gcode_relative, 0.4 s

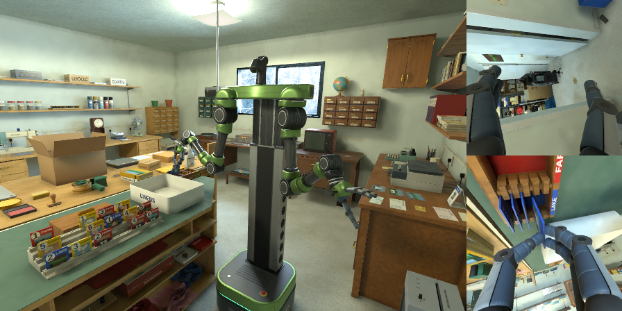R 155 -613 132, 50 25 -83, -11 97 23, 0, tips 0 -8 144, 12 7 147, -12 6 147. L 369 636 196, 55 78 -31, -18 -25 -95, 126, tips 0 75 145, 12 -74 147, -12 -74 147. Base. Camera 1336 721 587, -80 -56 -22, -58 82 1

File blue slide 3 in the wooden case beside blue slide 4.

T1 G91 G1 X-0.9 Y0.2 Z-13.7 A0.4 B0.1 C0.0 S0.0
